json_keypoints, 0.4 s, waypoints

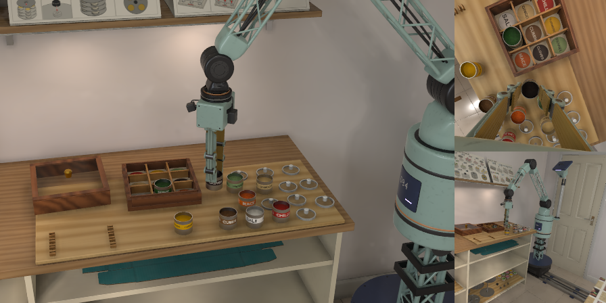R 777 -55 107, 0 0 -100, -53 -85 0, 51. Camera 1190 1565 1066, -24 -85 -47, -97 26 2
{"arm": {"points": [776.8, -54.8, 226.8, 796.1, -25.1, 106.8, 758.6, -85.2, 106.8]}}

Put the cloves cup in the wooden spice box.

{"arm": {"points": [829.4, -101.4, 274.3, 848.7, -79.0, 154.2, 809.0, -124.1, 154.4]}}
